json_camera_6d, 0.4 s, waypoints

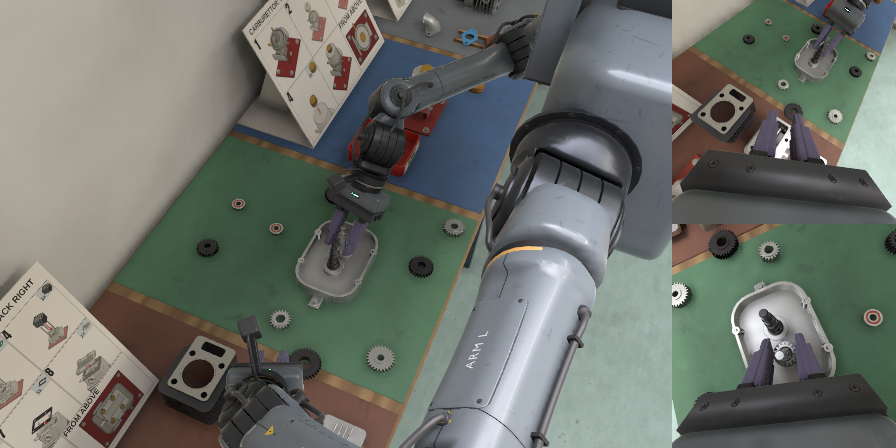R 9 36 1277, -35 86 37, -79 -48 37, 32. L -92 198 972, -2 -12 99, 100 0 2, 22. Base. Camera 1068, 1 -62 -78
{"right": {"position": [0.009, 0.036, 1.277], "rotation": [-0.495, 0.163, -0.854, -0.794, -0.483, 0.368], "gripper": 0.032}, "left": {"position": [-0.092, 0.198, 0.972], "rotation": [0.000, -0.993, -0.116, 1.000, -0.002, 0.017], "gripper": 0.022}, "base": [0.000, 0.000, 0.000]}

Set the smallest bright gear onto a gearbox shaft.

{"right": {"position": [0.008, 0.036, 1.277], "rotation": [-0.494, 0.163, -0.854, -0.794, -0.485, 0.366], "gripper": 0.047}, "left": {"position": [-0.092, 0.198, 0.971], "rotation": [0.000, -0.993, -0.116, 1.000, -0.002, 0.017], "gripper": 0.022}, "base": [0.000, 0.000, 0.000]}
